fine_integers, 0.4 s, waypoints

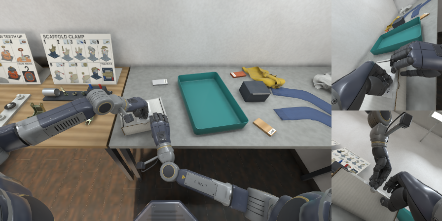R 484 58 82, 85 22 -47, 45 12 88, 20, tips 15 29 124, 21 64 125, 4 64 125, -12 65 122, -28 67 109. L 506 105 86, 5 -12 -99, -73 68 -12, 0, tips 15 -49 121, 24 -50 125, 3 -48 124, -13 -51 122, -27 -53 109. Base. Head 0 50. Camera 109 1 613, 64 0 -77, 0 -100 0
48395,5753,8213,13803,17861,10767,1960,1498,2929,12449,2092,6387,12506,427,6391,12494,-1212,6504,12161,-2770,6670,10902,50611,10479,8614,12463,-28762,1996,0,1492,-4921,12076,2443,-5009,12519,340,-4758,12360,-1252,-5076,12161,-2711,-5287,10932,0,0,0,-13,8787

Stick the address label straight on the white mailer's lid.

48403,5708,8246,13803,17861,10767,1984,1512,2963,12447,2092,6313,12499,428,6397,12491,-1208,6480,12165,-2793,6612,10888,50474,10429,8429,12416,-28698,1940,47,1517,-5206,11898,2074,-4496,12361,444,-4644,12342,-1251,-5155,12162,-2718,-5310,10931,16,1,0,-11,8787
